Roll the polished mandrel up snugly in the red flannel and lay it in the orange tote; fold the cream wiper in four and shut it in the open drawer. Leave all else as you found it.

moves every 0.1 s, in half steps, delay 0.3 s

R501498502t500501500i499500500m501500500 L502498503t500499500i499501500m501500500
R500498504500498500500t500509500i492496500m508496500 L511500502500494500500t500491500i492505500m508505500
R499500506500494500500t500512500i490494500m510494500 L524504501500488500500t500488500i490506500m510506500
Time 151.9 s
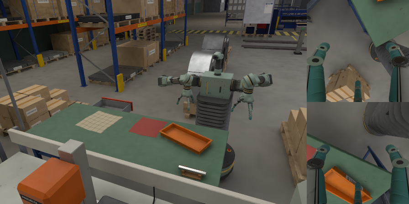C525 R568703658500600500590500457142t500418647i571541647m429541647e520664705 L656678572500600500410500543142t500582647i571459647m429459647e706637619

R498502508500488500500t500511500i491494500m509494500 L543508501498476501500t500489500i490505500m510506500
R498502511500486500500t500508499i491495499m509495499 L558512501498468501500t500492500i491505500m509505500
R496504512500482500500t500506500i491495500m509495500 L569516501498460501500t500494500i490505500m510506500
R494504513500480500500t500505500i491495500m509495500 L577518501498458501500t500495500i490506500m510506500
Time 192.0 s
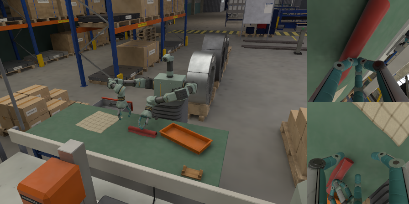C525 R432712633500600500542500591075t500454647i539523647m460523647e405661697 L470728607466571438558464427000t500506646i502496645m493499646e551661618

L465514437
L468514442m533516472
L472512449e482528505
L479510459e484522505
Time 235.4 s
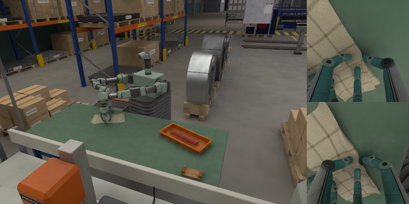C525 R387736685500600499585501553027t500478647i517510647m479511646e354678747 L389736654500600500503500400031t500521646i521487646m479486647e459667649

Rt500500499i495497500m505499500 Lt500496500i496503500m504505499
Rt500499500i495497500m505498500 Lt500496500i496503500m500503499
Ri495497500m505498500 Lt500496500i496504499
Ri495497500m501501500 Lt500496500i496504500
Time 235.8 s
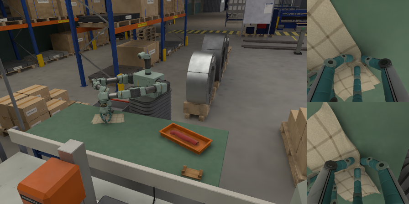C525 R387736685500600499585501553019t500482647i512507647m482509647e354678747 L389736655500600500503500400024t500516646i518489647m482487647e459667649

Ri495497500 Lt500495500i501502500
Ri495497500 Lt500495500m499500500
Ri494496499 Lt500495500
Rt500501500i497498499m502502500 Lt500495500
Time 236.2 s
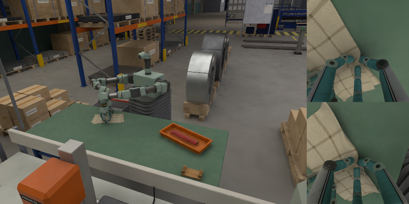C525 R388736685500600499585501553015t500481647i507504647m482507647e354678747 L389736654500600500503500400019t500512647i515489647m482489646e459667649

Rt500511495i487492490m515494493 Lt500494499
Rt500520489i477486479m526488484 Lt500494499
Rt500526485i471483471m533484477 Lt500494499
Rt500523487i472484473m531487478 Lt500498500i501503500
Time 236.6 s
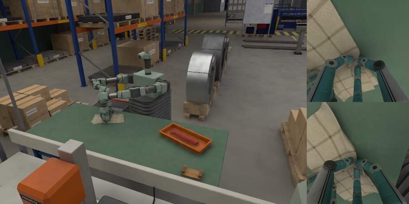C525 R387736685500600499585501553009t500483646i502501646m483507646e354678747 L389736654500600500503500400016t500507647i516488646m482488646e459667649

Rt500522487 Lt500491495i488510494m512508495
Lt500482488i477517485m524515486
Lt500477482i470520477m531519478
L503500501t500478483m525516481
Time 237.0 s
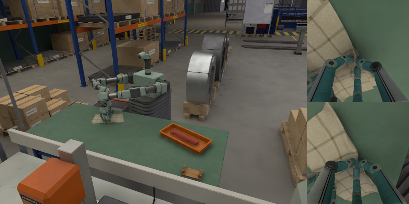C525 R387736685500600499585501553004t500486644i501501645m485504645e354678747 L389736654500600500503500400011t500502646i515489646m483489646e459667649

Li473519479
R503500501 L504498502t500479484
hold
L504498502
R503500501
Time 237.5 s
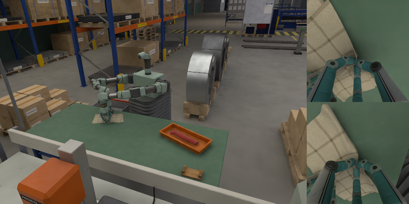C525 R387736685500600499585500553004t500486644i501501645m485504645e354678747 L389736654500600500503500400003t500499644i511490644m490492643e459667649

R502500499
L502498503
R502500499
hold
R502500499
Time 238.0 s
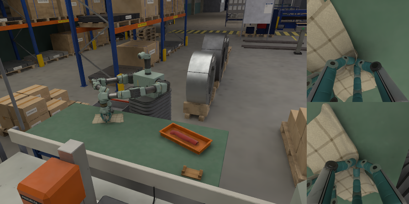C525 R387736685500600499585500553004t500486644i501501645m485505645e355678747 L389736655500600500503500400003t500499644i511490644m490492643e459667649

L504498502
R503500498
L504498502
hold
hold
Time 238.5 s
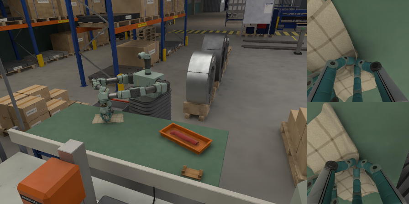C525 R387736684500600499585500553004t500486644i501501645m486505645e355678747 L389736655500600500503500400003t500500644i511490644m490492643e459667649

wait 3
L503498501
R503494501 L503494501
R503486501 L503486501
R502476499 L503476501
R503468501 L504466502
R503462501 L504462502
R504462502 L503462501
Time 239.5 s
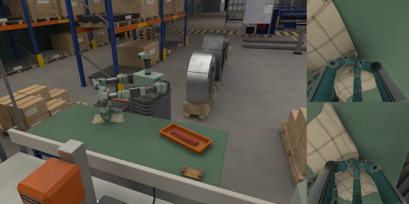C525 R387735684500600499585500553004t500486644i501501645m486505645e355677747 L389735655500600500503500400003t500500644i511490644m490492643e459666649

R503472501 L503474501
hold
hold
hold
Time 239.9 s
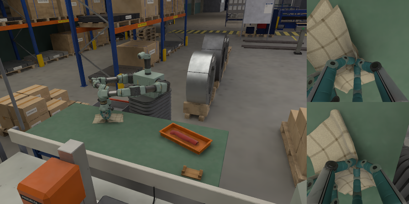C525 R387729684500600499585500553004t500486644i501501645m486505644e355673747 L389729655500600500503500400003t500500644i511490644m490492643e459662650

R503490501 L504490500
R503484501 L504484500
R503478501 L504478500
R503478501 L504478502
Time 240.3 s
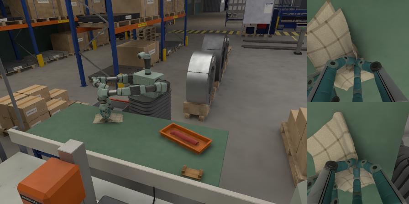C525 R387728684500600500585500553004t500486644i501501645m486505644e355672747 L389728655500600500503500400003t500500644i511490644m490492643e459662650

R503484501 L504484502
R503490501 L504490502
hold
hold
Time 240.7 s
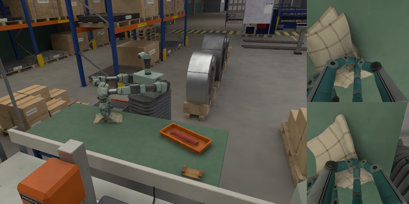C525 R387725684500600500585500553004t500486644i501501645m486505644e355670747 L389725655500600499503499400003t500500644i511490644m490492643e459660650

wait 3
L503498501
R503498501500500504500 L503498501500500504500
R504498500501500513500 L504498500501500513500
R506496498501500523500 L506498498501500523500
R509496499499500529500 L509498499498500530500
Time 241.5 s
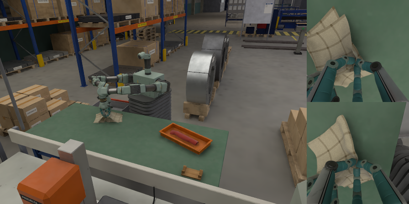C525 R387725684500600500585501553004t500486644i501501645m486505644e355670746 L389725656500600500503500400003t500500644i511490644m490492643e460660650

R507496500498500530500 L507498500499500529500
L506496501500500519500
hold
hold
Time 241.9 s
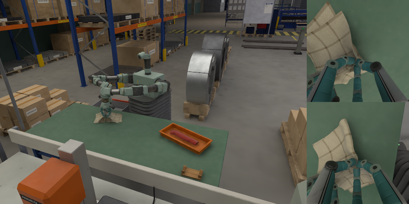C525 R388724684484599499584514553004t500486644i501501645m486505644e358666742 L389725655484599499503499400003t500500645i511490644m490492643e468661642

hold
hold
L504498502
hold
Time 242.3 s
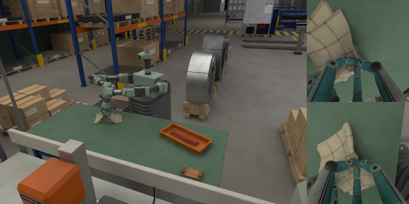C525 R387724684481598499583517553004t500486644i501501645m486505644e358665742 L389724655480598499503500400002t500500645i511490644m490493643e469662641

hold
R499476503499500503500 L498476501499500503500
R494452502500500504500 L496452500499500506500
R489426502500500507500 L489426502500500507500
R482416502500498507500 L488416503500498507500
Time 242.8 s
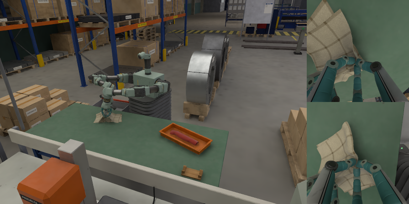C525 R387724684481598499583517553004t500486644i501501645m486505644e358665742 L389724655480598499503500400002t500500645i511490644m490493643e469661641

R471420502499492510500 L477418505499492510500
R456432502499486513500 L470430505498486511500
R442446501497480514500 L459444507497480514500
R430454502497476514500 L455456507497476514500
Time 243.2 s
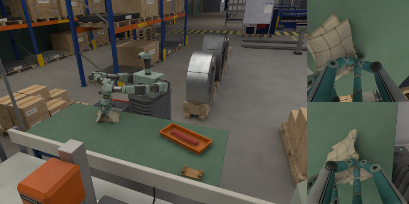C525 R385712684477597498582521553003t500486644i501501645m486505644e360654744 L387712656476597499504500400002t500500645i511490644m490493643e469654643

R424460503497474514500 L450462508497474514500
R424464503498474515500 L450464508495474515500
R428466503498476515500 L453464508495474515500
R433466502497476514500 L458466508497476514500
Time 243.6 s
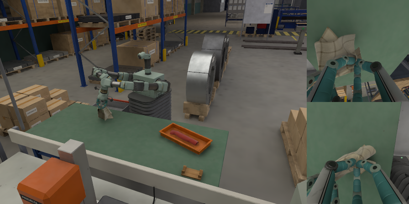C525 R373703684470595493573528563003t500486644i501501645m486505644e359648752 L379702656469595494517499401002t500500645i511490644m490493643e465650648

R444472502498480511500 L465472505499480513500
R459478502496484509500 L474480504499486510500
R478486499 L487488501499492506500
R493492500 L496492500499496503500
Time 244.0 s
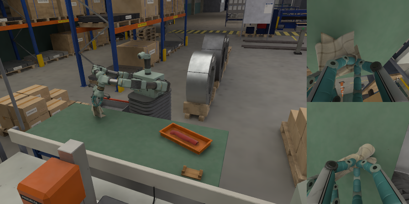C525 R359697684463592486559535573003t500486644i501501645m486505644e357646759 L369697657463592486532498405002t500500645i511490644m490493643e460648655

hold
hold
hold
hold
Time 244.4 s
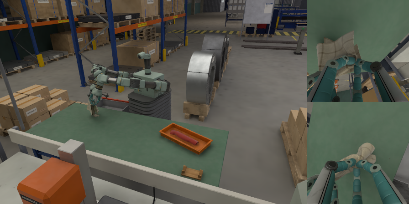C525 R355695684461591483555537575003t500486644i501501645m486505644e357646761 L366695658461591484537499407002t500500645i511490644m490493643e459648656

hold
R504496502
hold
hold
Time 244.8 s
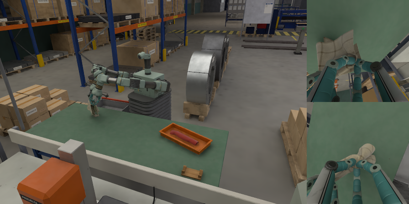C525 R355695684461591483555537575003t500486644i501501645m486505644e357646761 L366695658461591484537499407002t500500645i511490644m490493643e459648656

hold
hold
hold
hold
